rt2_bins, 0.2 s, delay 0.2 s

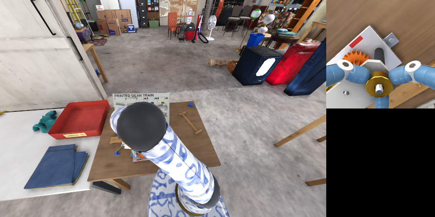R 322 296 97, 1 0 -100, 94 34 1, 25, tips 0 -23 131, 17 10 132, -16 11 132. Base. Camera 19 143 778, 67 -8 -73, -11 -99 0

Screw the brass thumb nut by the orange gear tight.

0 128 128 128 129 128 37 237 128 128 128 128 128 128 128 128 128 128 128 128
